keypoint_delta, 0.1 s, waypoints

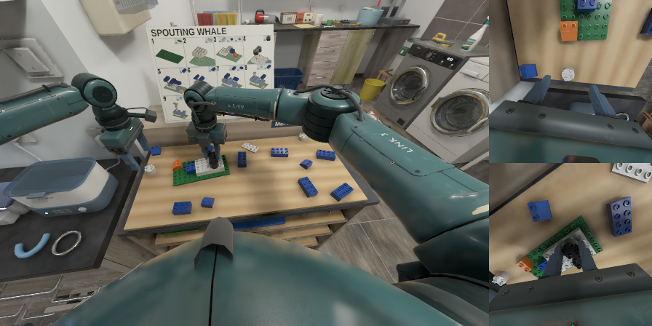R -113 403 401, 0 100 1, 99 0 -12, 30. L -325 368 358, 1 100 0, 1 0 -100, 73. Base. Head -7 48. Camera 463, 0 74 67, 100 0 0

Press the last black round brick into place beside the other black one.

R502508500529500496471500504 L500501501501499499499499499 B500500500 E504497
